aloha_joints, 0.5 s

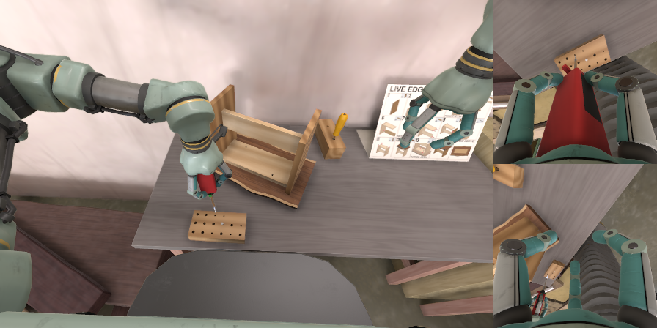R joints 111 62 -94 102 -123 128 -5, 453 -373 1217, 0 0 -100, -100 0 0, 60, tips 0 -38 147, 33 19 146, -32 19 146. L joints 102 32 -105 124 -115 92 -25, 401 112 1083, 2 0 -100, 4 -100 0, 39, tips 0 24 145, 19 -17 146, -31 -9 146. Torso joints 498. Base. Head 2 50. Camera 103 1 1528, 63 2 -77, 3 -100 0
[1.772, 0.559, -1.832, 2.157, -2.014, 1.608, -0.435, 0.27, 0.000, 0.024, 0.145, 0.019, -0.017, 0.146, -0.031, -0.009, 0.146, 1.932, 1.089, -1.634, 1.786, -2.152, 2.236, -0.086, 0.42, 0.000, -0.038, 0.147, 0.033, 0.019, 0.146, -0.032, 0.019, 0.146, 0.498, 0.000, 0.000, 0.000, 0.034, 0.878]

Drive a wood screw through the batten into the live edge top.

[1.775, 0.425, -1.724, 1.957, -1.977, 1.722, 0.018, 0.17, -0.001, -0.008, 0.125, -0.019, 0.005, 0.115, 0.016, 0.013, 0.112, 1.931, 1.089, -1.634, 1.786, -2.152, 2.236, -0.086, 0.42, 0.000, -0.038, 0.146, 0.034, 0.020, 0.147, -0.033, 0.019, 0.146, 0.498, 0.000, 0.000, 0.000, 0.033, 0.878]
